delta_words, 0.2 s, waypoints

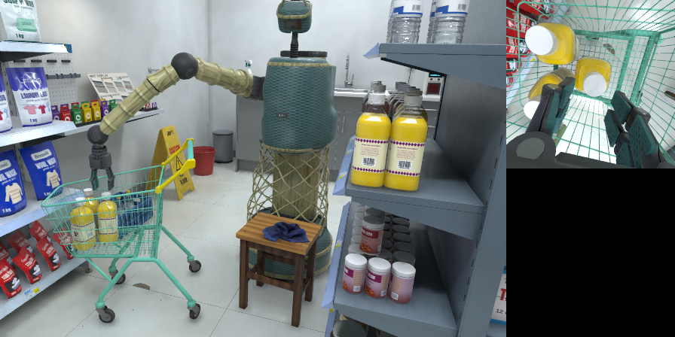R -665 566 1531, 1 100 0, 100 -1 6, 55. Base. Camera 1195, 1 29 96, 100 -2 0

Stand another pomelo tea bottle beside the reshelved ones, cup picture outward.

R down 2 near 1 ccw 1 B500500500
